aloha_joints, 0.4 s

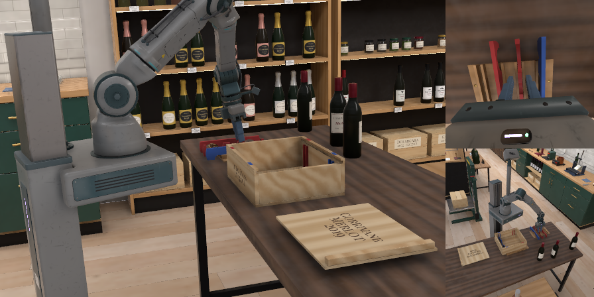R joints 15 46 44 113 -64 39 -94, 536 143 879, 16 -4 -99, -26 -96 -1, 26. Torso joints 552. Base. Camera -413 -1408 1306, 48 84 -25, 86 -50 -5
[0.258, 0.804, 0.765, 1.978, -1.110, 0.688, -1.635, 0.24, 0.552, 0.000, 0.000, 0.000]

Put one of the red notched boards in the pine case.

[0.234, 0.831, 0.730, 1.974, -1.149, 0.662, -1.603, 0.24, 0.552, 0.000, 0.000, 0.000]
